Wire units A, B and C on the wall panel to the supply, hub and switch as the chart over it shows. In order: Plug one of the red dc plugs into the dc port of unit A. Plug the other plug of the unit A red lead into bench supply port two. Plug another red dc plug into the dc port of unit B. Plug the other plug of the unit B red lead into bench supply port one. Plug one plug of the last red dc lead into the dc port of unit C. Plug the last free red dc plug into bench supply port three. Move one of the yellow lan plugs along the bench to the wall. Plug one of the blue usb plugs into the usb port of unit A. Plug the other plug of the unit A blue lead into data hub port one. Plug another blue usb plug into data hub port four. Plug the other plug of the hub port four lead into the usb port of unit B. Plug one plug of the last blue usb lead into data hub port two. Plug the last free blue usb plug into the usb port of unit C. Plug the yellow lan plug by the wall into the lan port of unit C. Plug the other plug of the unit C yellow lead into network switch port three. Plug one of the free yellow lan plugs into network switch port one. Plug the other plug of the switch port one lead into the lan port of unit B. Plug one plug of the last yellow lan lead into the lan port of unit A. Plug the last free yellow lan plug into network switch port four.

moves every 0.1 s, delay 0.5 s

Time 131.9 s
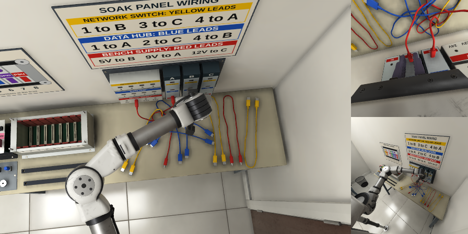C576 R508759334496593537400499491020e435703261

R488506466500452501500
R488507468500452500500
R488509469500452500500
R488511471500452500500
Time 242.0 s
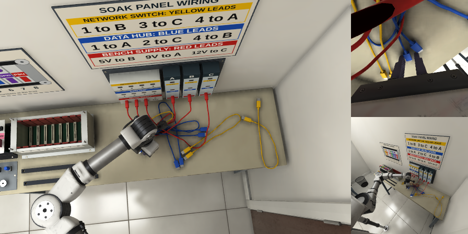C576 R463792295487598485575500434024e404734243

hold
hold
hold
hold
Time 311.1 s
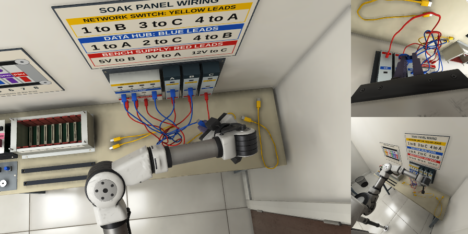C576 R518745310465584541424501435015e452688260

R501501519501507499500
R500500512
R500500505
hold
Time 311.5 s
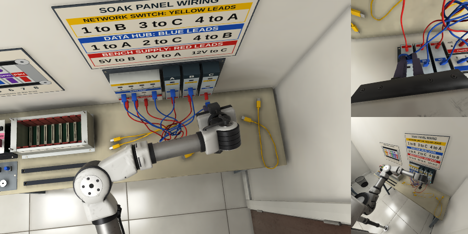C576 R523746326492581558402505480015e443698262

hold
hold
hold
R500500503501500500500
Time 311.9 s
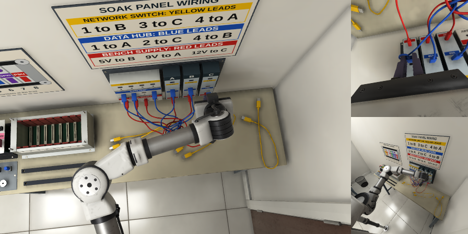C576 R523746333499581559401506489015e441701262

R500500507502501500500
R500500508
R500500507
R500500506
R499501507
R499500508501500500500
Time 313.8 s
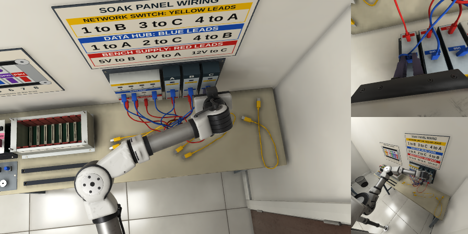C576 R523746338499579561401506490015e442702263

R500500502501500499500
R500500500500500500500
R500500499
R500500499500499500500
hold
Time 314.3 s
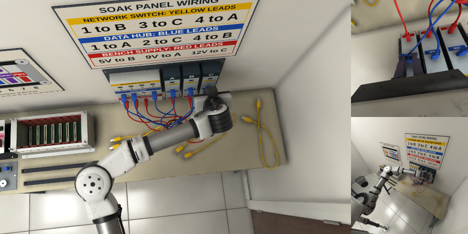C576 R523746338498579561401505490015e442702263

hold
R500500499499500500510
R500500499499500500509
hold
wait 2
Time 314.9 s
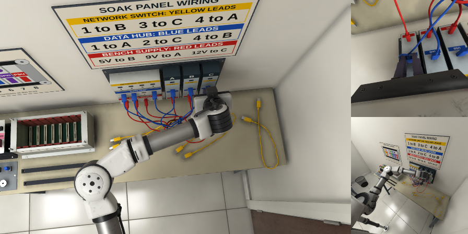C576 R523746338499579561401506490015e442702263

hold
hold
hold
R501496497
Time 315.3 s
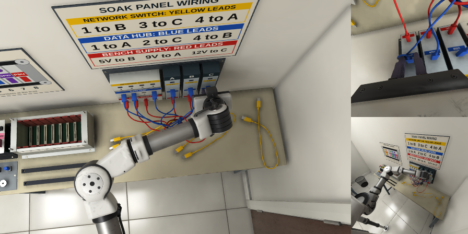C576 R523746338499580561401506490024e442702263

R501492494
R502485489
R506482486500500500509
R518484488499502500500
R532491493497504501500
R547503500496505501500e539507512
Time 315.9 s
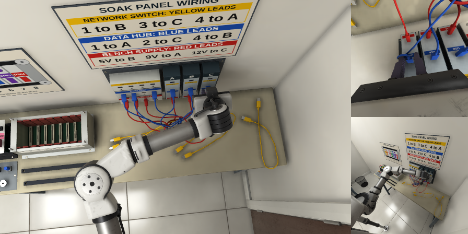C576 R523746338499580560401506490024e442701263

R557515503495506501500
R558526505495507502500
R555533505496507502500
R551541505496506502500
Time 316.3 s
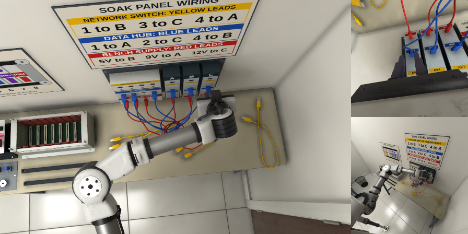C576 R526739333499580560401506491024e443698262

R547547505496505501500
R542551504497505501500
R537553504498505501500
R528550504498504501500
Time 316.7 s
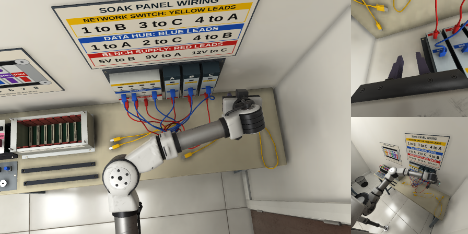C576 R548744333502584554400503499033e462702267

R520543505
R511530504500501500500
R505518503
R500508502
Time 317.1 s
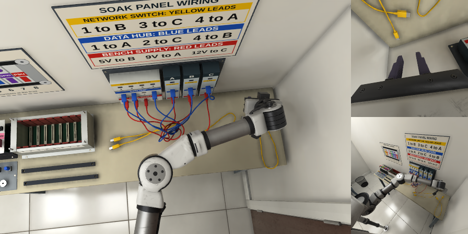C576 R568762335504587549400501507033e482712269

hold
hold
hold
R500507502499499500500
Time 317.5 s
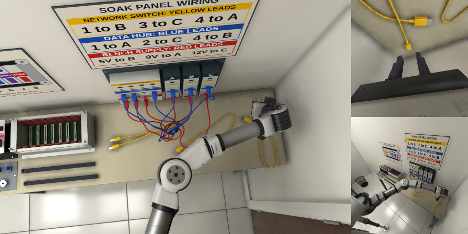C576 R577780336505588547401500511033e493722268

R500514504498499500500
R501519504498499500500
R500519504
R500516503
R500512503
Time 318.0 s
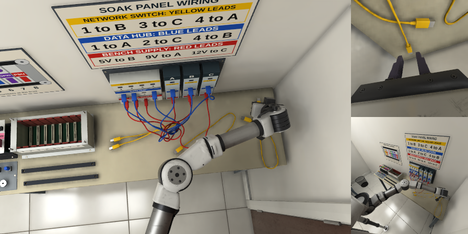C576 R577782337505588548401500511033e493723268

R500506502
hold
hold
hold
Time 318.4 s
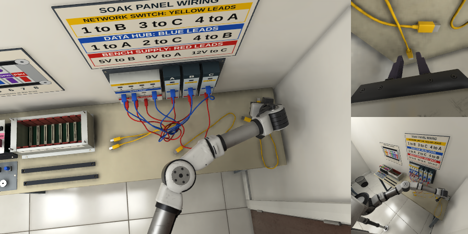C576 R577789339505589546400500509033e496727267

R500500500499500500467
hold
hold
hold
hold
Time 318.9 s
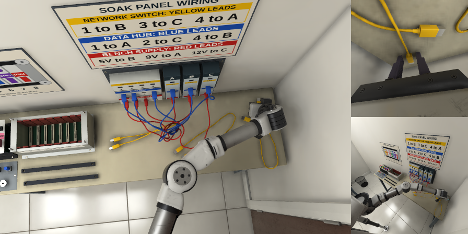C576 R577792339505589546400500509033e497729267

hold
hold
hold
R500495500
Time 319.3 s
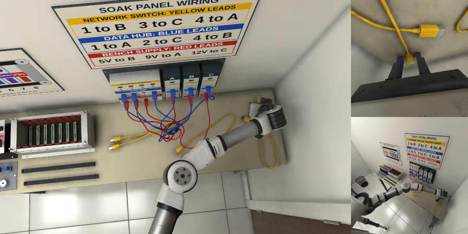C576 R577792339505589545400501509030e497729267

R499489500
R493481498500499500500
R485475495500498500500
R473468491500497500500
R465464488500496500500e456479507
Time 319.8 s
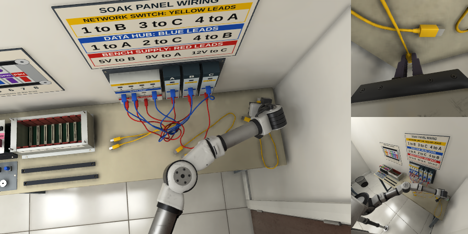C576 R577792339505589545400500509013e497729267

R461458488500496500500
R462454489499496501500
R463450490499496501500
R465448490499496500500
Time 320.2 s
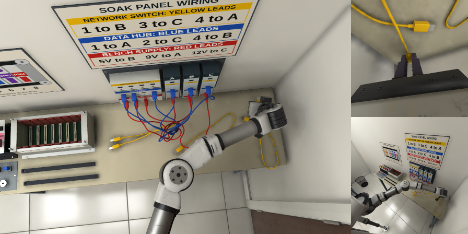C576 R574785338504589545400500508013e493725268

R465448491500496500500
R465448491500496500500
R464449491499496500500
R461452492499496500500
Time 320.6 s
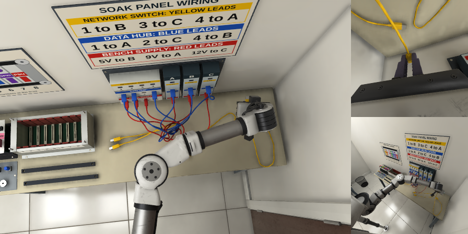C576 R559768334502589546400500503013e475715270

R460460495499496500500
R462470499500496501500e475488490
R472482505500497501500
R482492511
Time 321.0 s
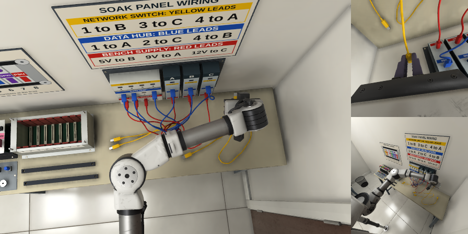C576 R545747330499589546400500497013e462702267

R491497512
R496499509
R500500505
hold
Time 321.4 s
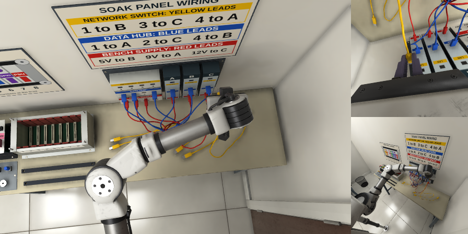C576 R528730328496589545400500492013e450694262

hold
hold
hold
hold
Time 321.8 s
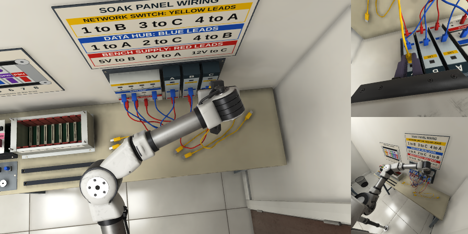C576 R523728332495589545400500490013e448694262

hold
R499500502499499500500
R499499505
R500499506
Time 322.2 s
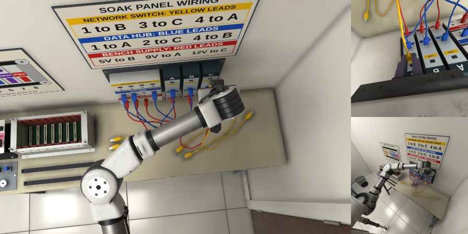C576 R524728332495589545400500491013e449694262

R500500505
R499500506
R499500508
R499501509
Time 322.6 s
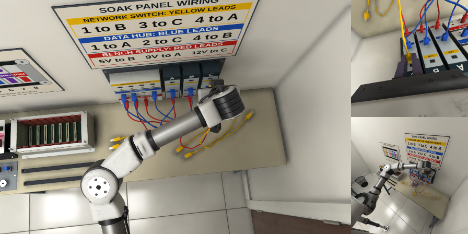C576 R523728333495589545400500490013e449694262

R499501510501500500500
R498501510503500500500
R498502512
R498501511503500500500
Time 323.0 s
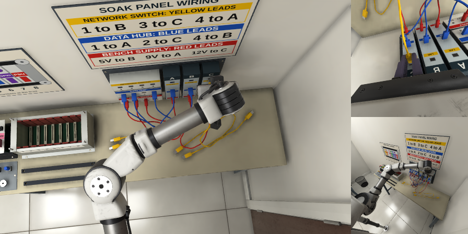C576 R523728335495590544401499490013e450694262

hold
hold
R498501509503500500500
R498502511
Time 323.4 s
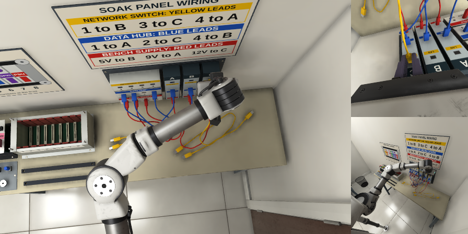C576 R523728337495589544401499490013e452695263

R498502512504499500500
R498502511504499500500
R499501506502499500500
R499501501501499500500
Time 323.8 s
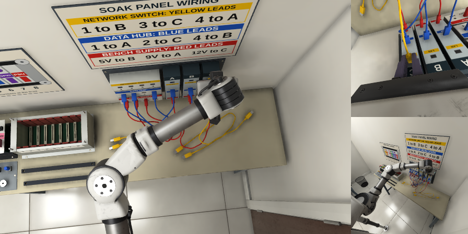C576 R523728338495589545400499490013e452695263

R499501499500500500500
R499501498
hold
R500500499499499500500
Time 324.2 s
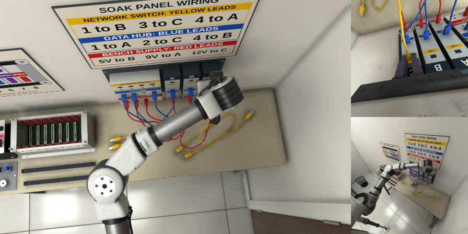C576 R523728338495589545400499490013e452695263

hold
hold
R499501498499500500510
R499501498499500500509
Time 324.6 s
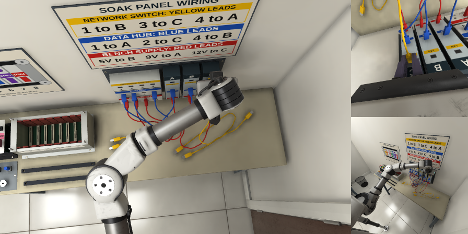C576 R523728338495589545400499490013e451694263

hold
hold
R500499500500500500500
hold
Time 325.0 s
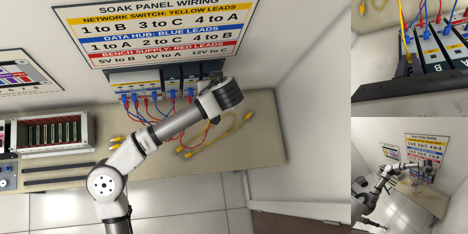C576 R523728338495589545401500490013e452694263

hold
hold
hold
hold
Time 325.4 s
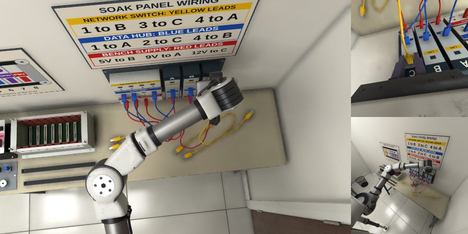C576 R523728338495589544401499490022e451695263

R500497497
R501493494
R503486490500501500500
R506482487500503500511
R516484485500509500500
R527492485501517500500
R538508486501524500500
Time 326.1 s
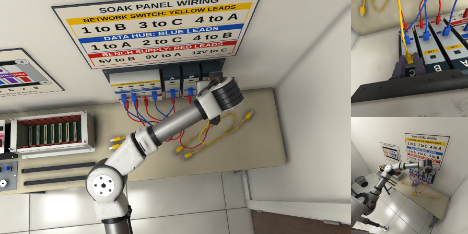C576 R523727337495589545401499490022e451694263

R544523488500528499500
R543537491500528499500
R539546493501525499500
R533551495501522500500
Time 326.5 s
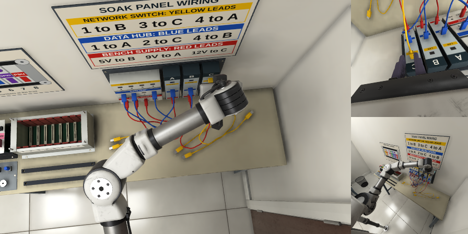C576 R526721332498589545400500496022e451691261

R528554497501519500500
R525556498500516499500e504537509
R522558498500515499500
R519558499500513499500
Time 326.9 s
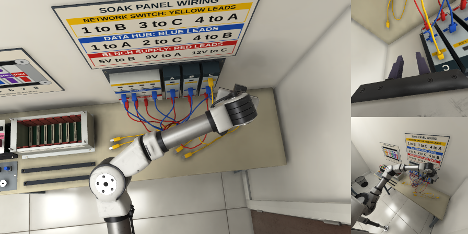C576 R543729327515589543405500532033e454697264

R517556500501511500500
R514549501501509500500
R511540502500506500500
R506527502500503500500
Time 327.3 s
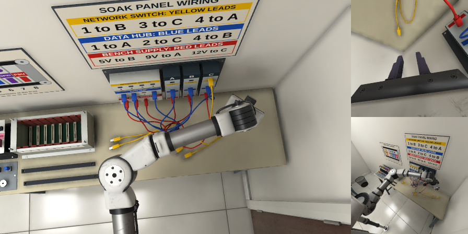C576 R555751325527588538418500557033e456711269

R503516502
R501506501
hold
R500500500
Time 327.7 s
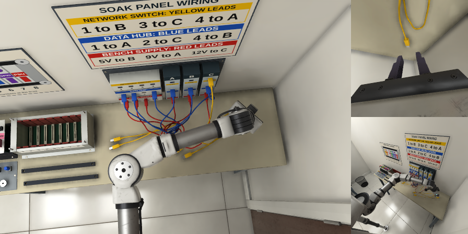C576 R563774325533588534429500570033e459724270

hold
R500501500
R501506501499498500500
R502513503498497501500
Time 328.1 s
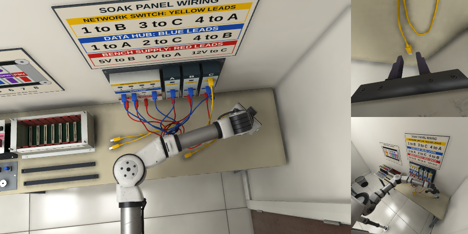C576 R564782326534588533431500572033e461728271

R503518503499497501500
R503519503499498500500
R503515503500499500500
R502511502
R501506500
hold
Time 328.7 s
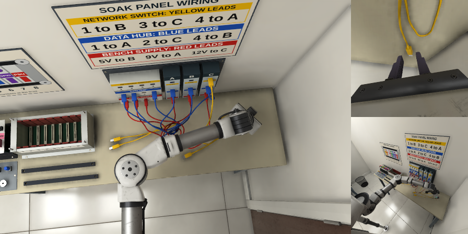C576 R565785327533589533429500571033e462729271

hold
R500500501500500500467
hold
R500500500
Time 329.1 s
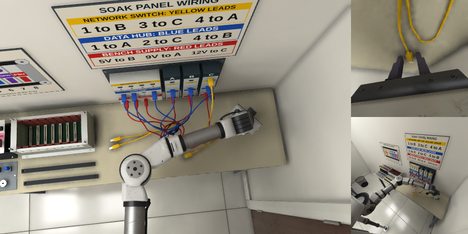C576 R566791328532589533428500569033e465732271

hold
hold
hold
hold
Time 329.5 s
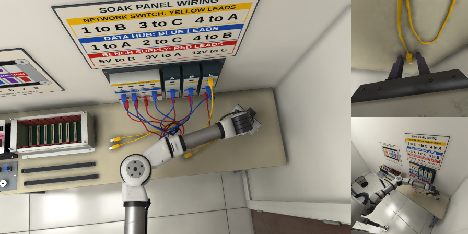C576 R566792328532589533428500569033e465732271

hold
R500495500
R499489499
R497479493
R493472485e485487499
R485467476e477485498
R477464469500499500500
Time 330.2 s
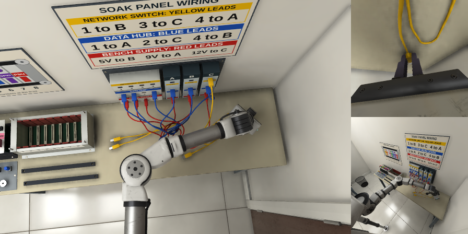C576 R566792328532589533428500569013e465732271

R469461469
R463459472499498500500
R459458479499497500500
R456458485499496500500
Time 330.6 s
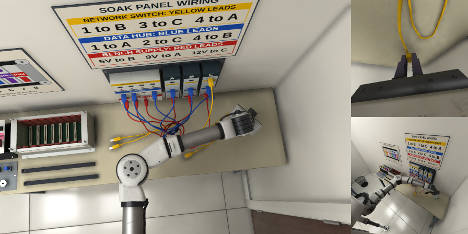C576 R565784325532589533428500569013e462728271

R453459491499494501500
R450460495500493501500
R448462499500491500500e463485478
R446464503500489500500e465487477
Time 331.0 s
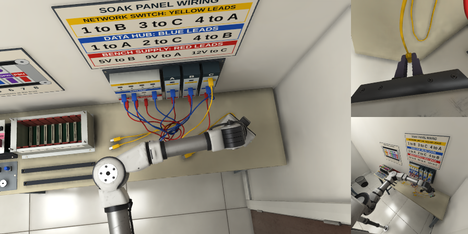C576 R552768313532589534427500568013e446720268

R444467507500487500500
R444470509500485501500
R442475511500483501500
R442478513500480500500
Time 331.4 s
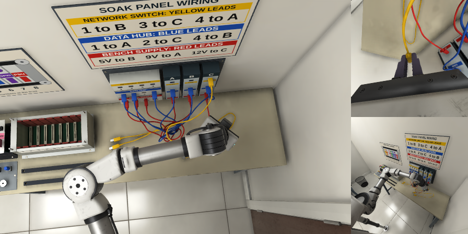C576 R533751308528589536422500562013e430710260

R440482515500478500500
R440485516500476501500
R444490517501475501500
R451494518501477501500
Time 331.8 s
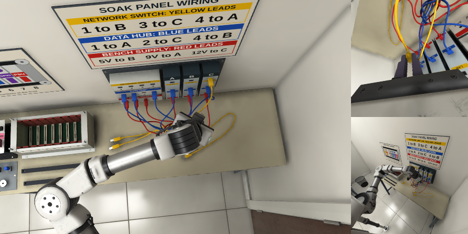C576 R511738310521589541412500547013e416705250

R464497519501483501500
R478499518500489501500
R490500515
R497499511
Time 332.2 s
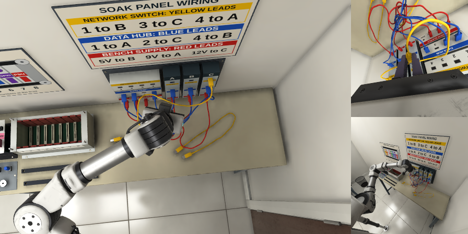C576 R486730316508589545402499518013e408699241

hold
R500500502
hold
hold
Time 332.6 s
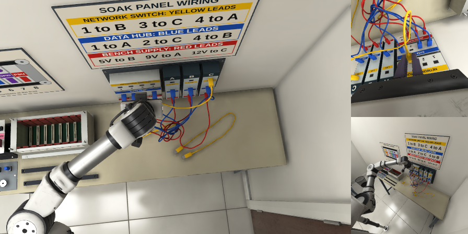C576 R470728324495588546400498492013e407697238

hold
hold
R501500502500499500500
R501499504499498500500
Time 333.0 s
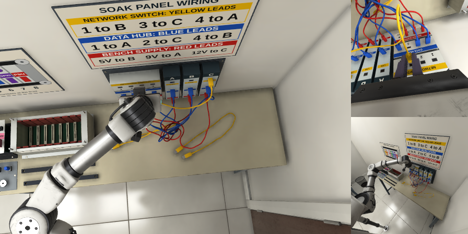C576 R469728327494588546400498491013e408697239

R501499505
R500500505500500500500
R500500506
R499500508
R499500509e503504505
R499501509501500500500e503504505
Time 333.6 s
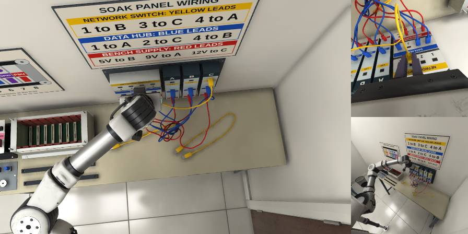C576 R470728328494589546401498490013e409696240

R499501511503500500500e502504504
R499502511
R499502510503500500500
hold
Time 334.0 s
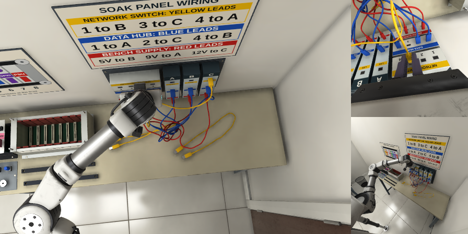C576 R470727330494589546401498490013e410696241

hold
R499502509503500500500
R499502511
hold
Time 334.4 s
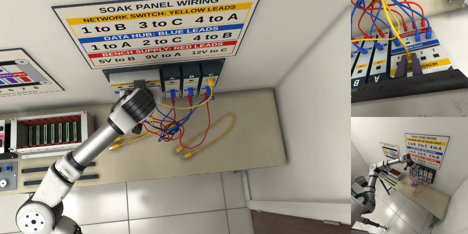C576 R469728333494588547401498490013e411698243

R499502510
R499501505503500500500
R500501500501500500500
R500501499
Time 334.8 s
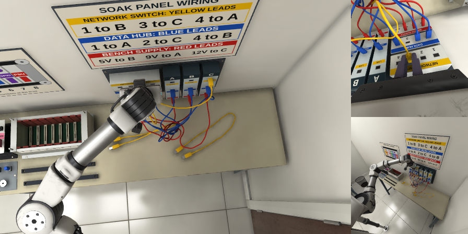C576 R469728333494588547401498490013e411698243

R500501498500500500500
hold
hold
R500500498499500500510
